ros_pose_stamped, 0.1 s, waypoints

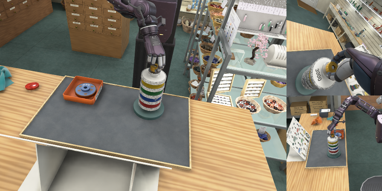R 532 30 237, -1 0 -100, 81 58 0, 28, tips 13 19 104, 20 60 105, 5 61 105, -8 33 52, -17 32 47. Base. Camera 1192 35 661, -75 -4 -66, -14 99 10
pose: {position: {x: 0.5323, y: 0.0298, z: 0.2374}, orientation: {x: -0.458, y: -0.889, z: 0.001, w: 0.003}}
gripper: {position: 0.0285}
thumb: {thumb_x: 0.0130, thumb_y: 0.0194, thumb_z: 0.1043}
index: {index_x: 0.0203, index_y: 0.0600, index_z: 0.1052}
middle: {middle_x: 0.0054, middle_y: 0.0609, middle_z: 0.1054}
ring: {ring_x: -0.0079, ring_y: 0.0334, ring_z: 0.0519}
little: {little_x: -0.0172, little_y: 0.0325, little_z: 0.0470}
base: {forward: 0.0000, left: 0.0000, turn_left: 0.000}

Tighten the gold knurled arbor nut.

pose: {position: {x: 0.5324, y: 0.0288, z: 0.2378}, orientation: {x: -0.579, y: -0.815, z: 0.001, w: 0.004}}
gripper: {position: 0.0138}
thumb: {thumb_x: 0.0141, thumb_y: 0.0340, thumb_z: 0.1005}
index: {index_x: 0.0188, index_y: 0.0519, index_z: 0.1035}
middle: {middle_x: 0.0047, middle_y: 0.0525, middle_z: 0.1029}
ring: {ring_x: -0.0079, ring_y: 0.0334, ring_z: 0.0510}
little: {little_x: -0.0168, little_y: 0.0324, little_z: 0.0472}
base: {forward: -0.0002, left: -0.0003, turn_left: -0.001}
